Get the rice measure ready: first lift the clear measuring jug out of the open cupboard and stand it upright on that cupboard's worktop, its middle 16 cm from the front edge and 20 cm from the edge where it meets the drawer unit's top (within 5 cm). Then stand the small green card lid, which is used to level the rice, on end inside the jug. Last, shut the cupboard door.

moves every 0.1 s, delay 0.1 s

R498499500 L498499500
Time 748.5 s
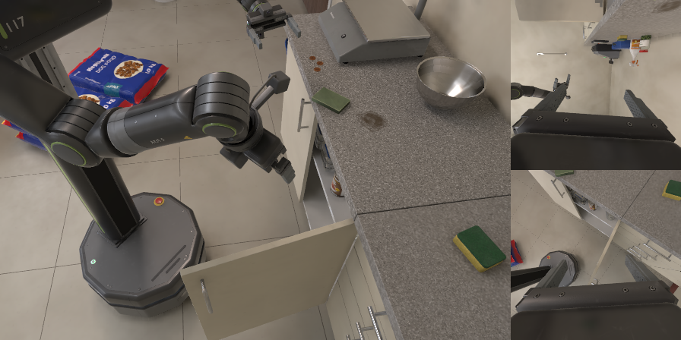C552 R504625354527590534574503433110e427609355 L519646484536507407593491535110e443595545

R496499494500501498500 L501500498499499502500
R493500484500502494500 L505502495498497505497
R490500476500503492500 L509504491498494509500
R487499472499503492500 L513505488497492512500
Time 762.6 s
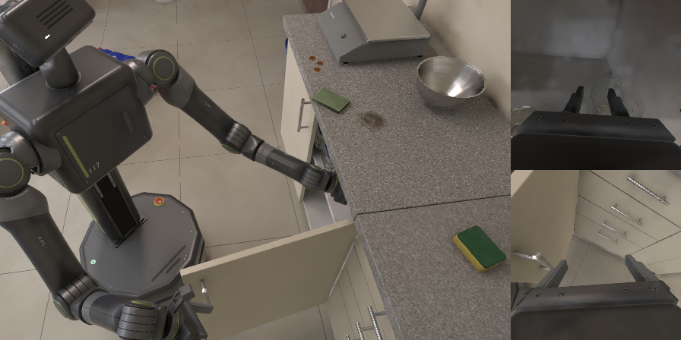C552 R480724308569571513551465421110e388726328 L597752421592539494497493400045e483724462

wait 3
L499498500
hold
L500498500
hold
hold
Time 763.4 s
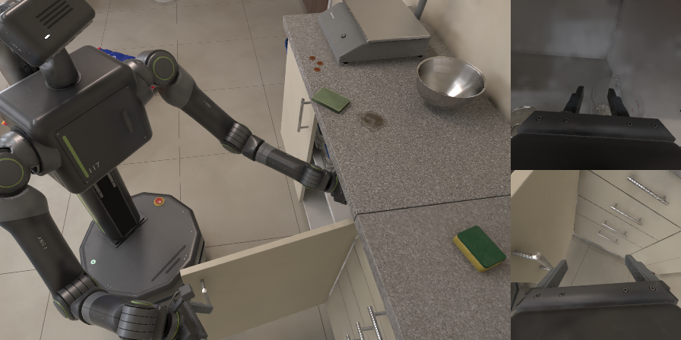C552 R480724308569571513551465421110e388726328 L597752421592539494497492400045e483724462

hold
L501502500500500503500
L503505500501500507500
L506508500501501510500
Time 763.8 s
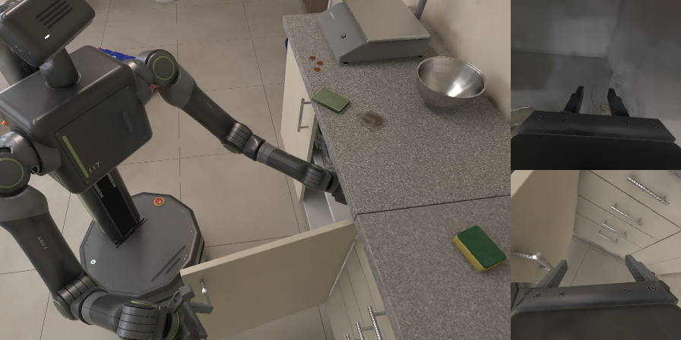C552 R480724308569571513551465421110e388726328 L597753421591542494497493400045e484724462

L507511501501501511500
L507512501500501510500
L507512500500501508500
L507510500
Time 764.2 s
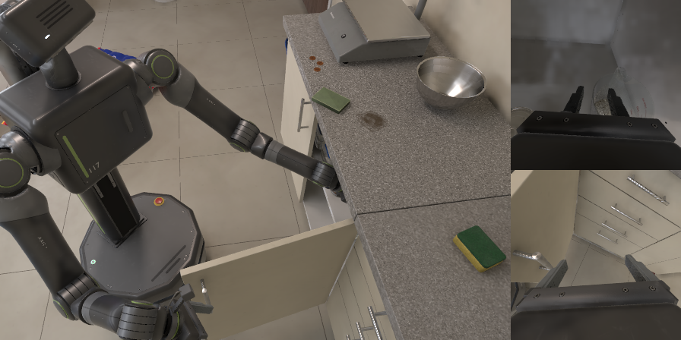C552 R480724308569571513551465421110e388726328 L601758421583555493496493400045e490718459

L505509500
L501505500
L499500500
hold
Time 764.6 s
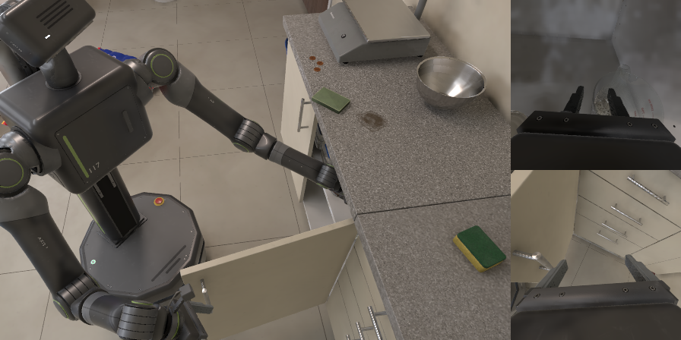C552 R480724308569571513551465421110e388726328 L603762421582557493496493400045e493715456

L498499501500500500495
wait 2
L499498500
L499498500500500500495
hold
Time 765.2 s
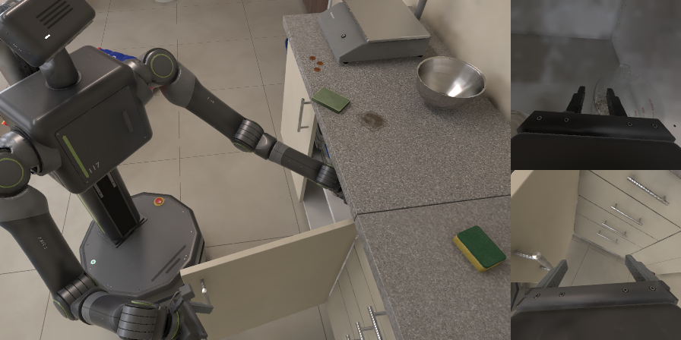C552 R480724308569571513551465421110e388726328 L603762421582557493496493400040e493715456

L499498501500500500495
hold
L499498500500500500495
L498499500
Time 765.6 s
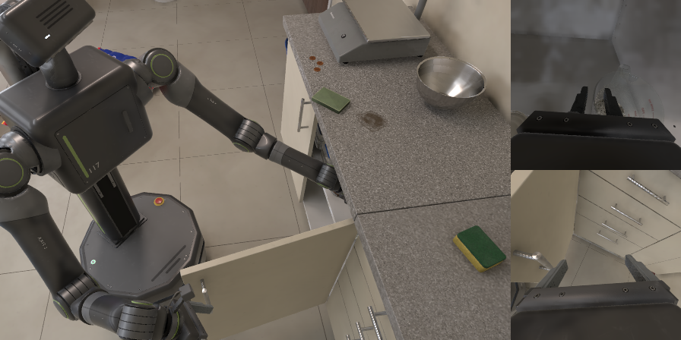C552 R480724308569571513551465421110e388726328 L603762421582557493496493400030e493715456

L498499500500500500495
hold
L499498500500500500495
hold
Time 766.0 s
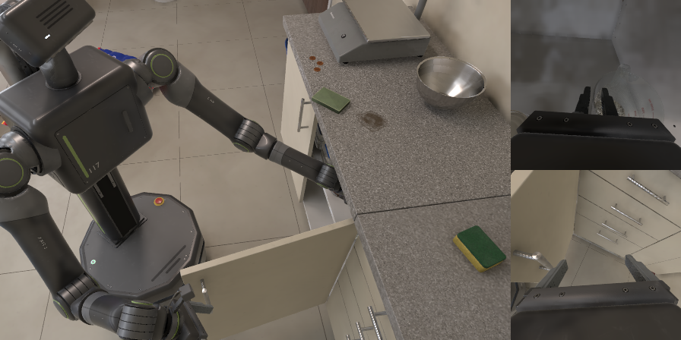C552 R480724308569571513551465421110e388726328 L603762421582557493496493400020e493715456

L498498501500500500495
hold
L499499501500500500497
hold
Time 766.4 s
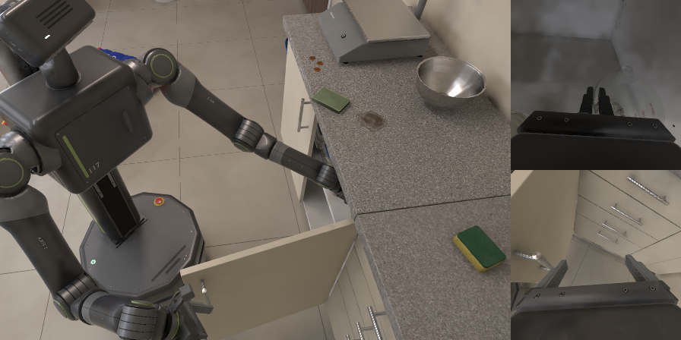C552 R480724308569571513551465421110e388726328 L603762421582557493496493400010e493715456

hold
hold
L497496500
L493490500
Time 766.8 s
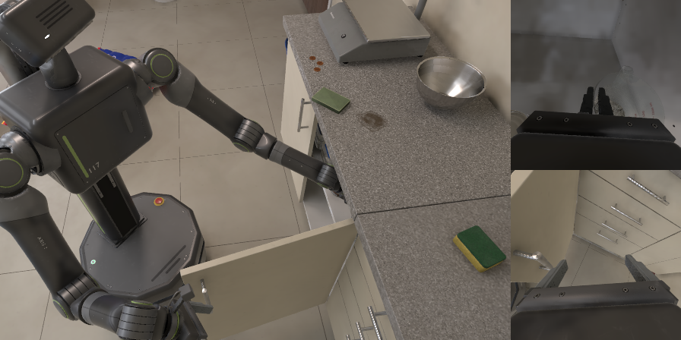C552 R480724308569571513551465421110e388726328 L603762421581558493496493400009e493714456

L492487499
hold
L498495500
hold
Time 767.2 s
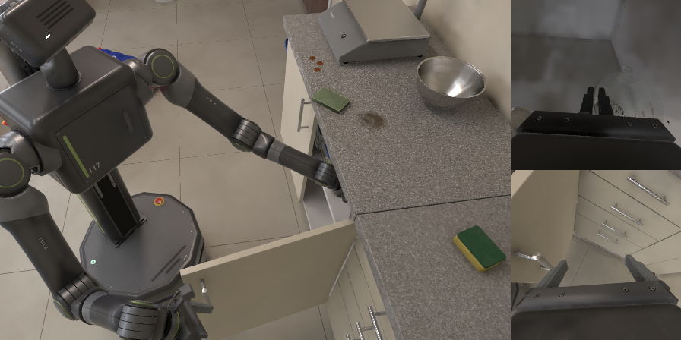C552 R480724308569571513551465421110e388726328 L601759421581558493496494400009e492717458

hold
hold
L489492498497500497500
L477485496496500495500
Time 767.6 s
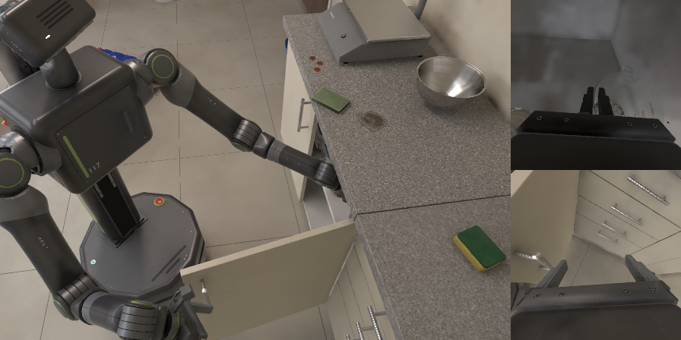C552 R480724308569571513551465421110e388726328 L601758421582557493496493400009e492717458

L463482497497500496500
L455481498
L449486499499501500500
L447490500500502500500
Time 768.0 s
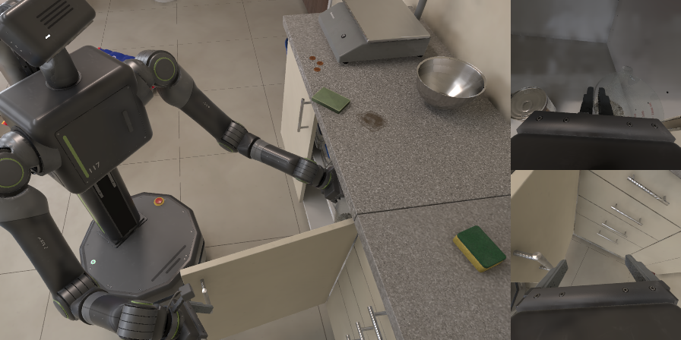C552 R480724308569571513551465421110e388726328 L584752420584554491496490401009e480727466

L446493500501502500500
L446493500501502501500
L446494501
L447495501500501501500
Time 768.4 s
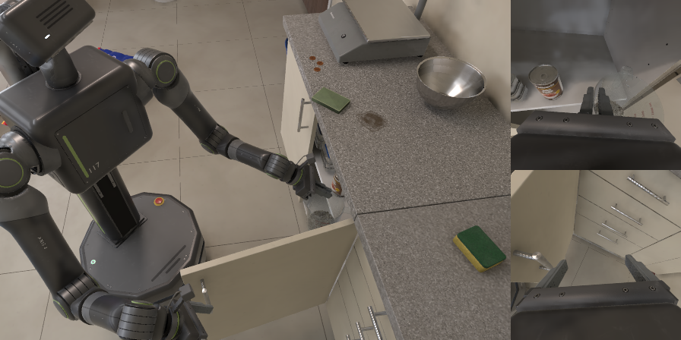C552 R480724308569571513551465421110e388726328 L560749420583555489492492401009e464736472

L449494501500502501500
L453494500500502500500
L464496501500501500500
L477497501
